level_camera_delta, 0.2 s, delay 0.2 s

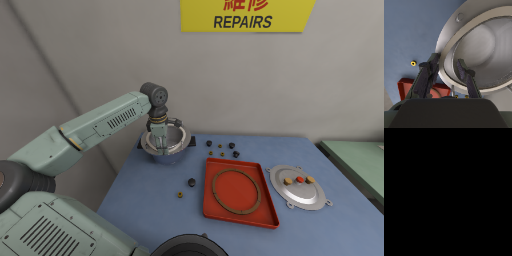R -126 417 402, 0 100 0, -7 0 100, 43. Base. Camera 560, 0 61 79, 100 0 0

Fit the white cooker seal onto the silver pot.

R500504498500500500501 B500500500
